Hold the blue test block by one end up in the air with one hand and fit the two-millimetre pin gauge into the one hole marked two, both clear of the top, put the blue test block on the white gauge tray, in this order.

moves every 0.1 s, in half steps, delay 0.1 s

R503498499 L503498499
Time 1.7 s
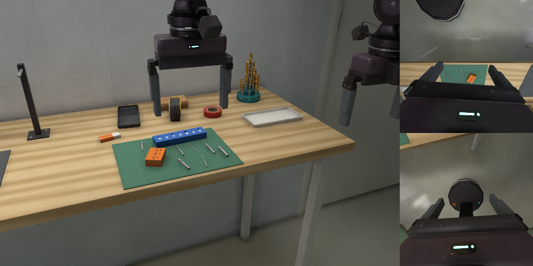C527 R584565391500600500596500527110e648540333 L496554378500600500404500473110e467472313

B502501500
B508504500
B516508500
B523512500
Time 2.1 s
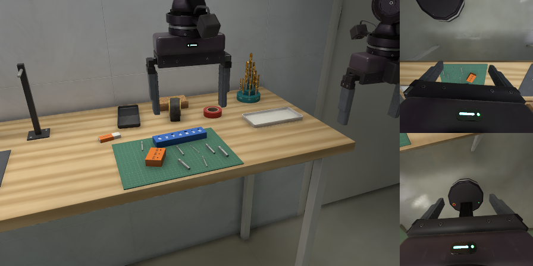C527 R583565392500600500596500527110e646540334 L495554379500600500404500473110e466472314

B530516500
B537519500
B542522500
B545524500
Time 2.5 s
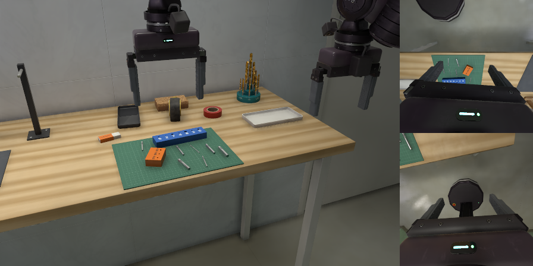C527 R571565405500600500596500527110e636540345 L483554392500600500404500473110e456472325

R503500497 B548525500
B550526500
B551526500
B550526500
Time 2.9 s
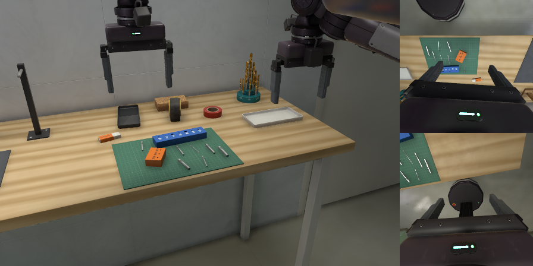C527 R554566422500600500596500527110e620540362 L466554410500600500404500473110e440472342

B548525500
B545523500
B541521500
B536519500
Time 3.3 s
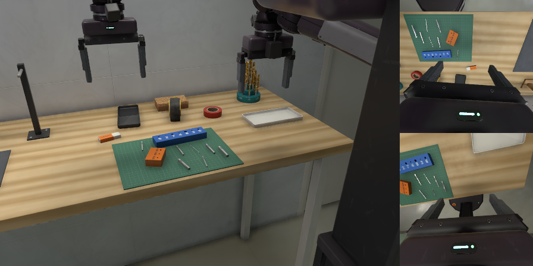C527 R538566440500600500596500527110e603540380 L450554428500600500404500473110e423472360

B530516499
B523512500
B516508500
B509504500
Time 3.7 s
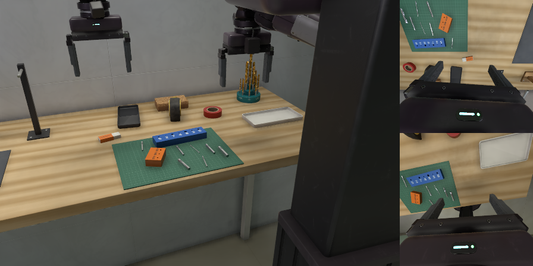C527 R528566450500600500596500527110e593540391 L440554438500600500404500473110e412472371

hold
hold
hold
hold
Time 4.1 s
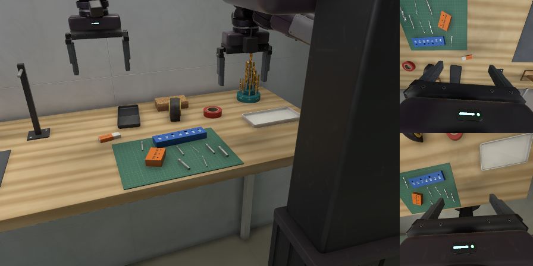C527 R528565451500600500596500527110e592540393 L440554438500600500404500473110e411472373

hold
hold
hold
hold
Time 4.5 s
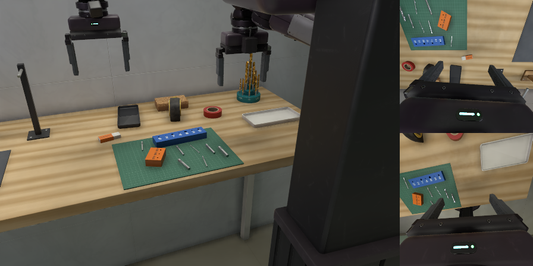C527 R528566451500600500596500527110e591540393 L440554439500600500404500473110e411472373

hold
hold
R496500494500500500494 L507498499500520500497e501490509
R490500487500500500484 L513500499500540500491e501480513
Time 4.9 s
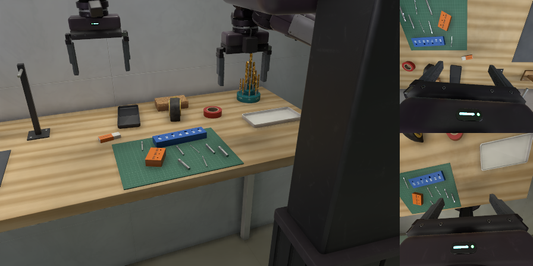C527 R528566451500600500596500527110e591540393 L440554439500600500403500475110e411472373

R486500481 L521500502500558500500e501472518
R483502478500502500472 L526500500500572500487e503468520
R480504475 L527500498502582501500e501478518
R479506472500502500478 L526502500502586501493e504490517
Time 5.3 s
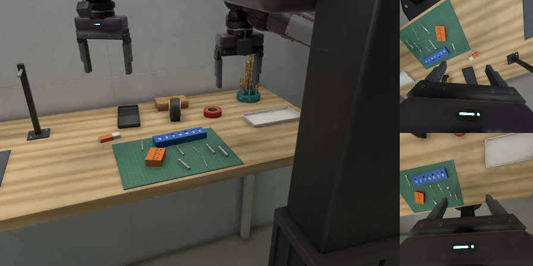C527 R524566447501600500596499526085e591539393 L444554439500600500403500524094e411466377

R477508471 L528504500500588500500e504498521
R476510473501500503489 L528506500500590500493e504500521
R478512474 L527508498500590500500e507498520
R481512473500502500488 L529510499501590498494e502496516
